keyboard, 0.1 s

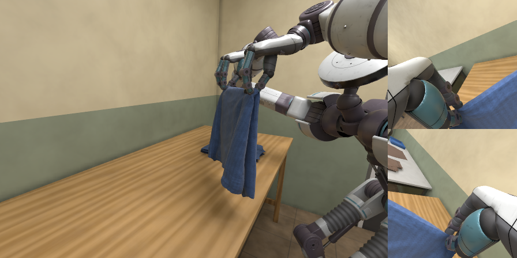R 127 18 777, -30 95 -6, -93 -31 -20, 0, tips 21 47 153, 30 66 155, 6 63 153. L 162 20 566, -30 95 -7, 93 31 18, 1, tips 22 -38 154, 34 -57 153, 5 -61 154. Base. Camera 454, 0 24 97, 100 0 0

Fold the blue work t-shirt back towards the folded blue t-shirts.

R> d10 r1 s1 e1 L> d7 s1 e1 x1
